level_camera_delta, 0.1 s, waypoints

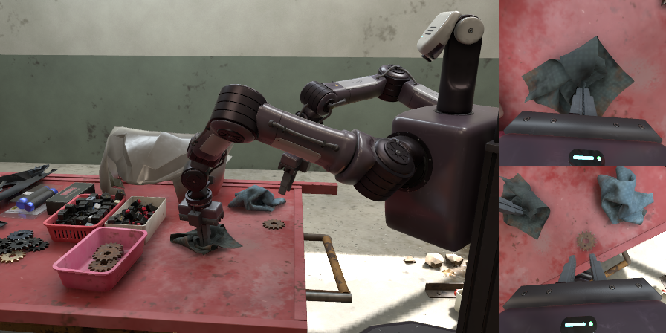R 103 455 1218, -25 96 14, 47 0 88, 26. L -123 571 1117, 7 98 17, 93 0 -36, 2. Camera 587, 0 30 95, 100 0 0

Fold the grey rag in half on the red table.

R496501498 L512503504502485493498
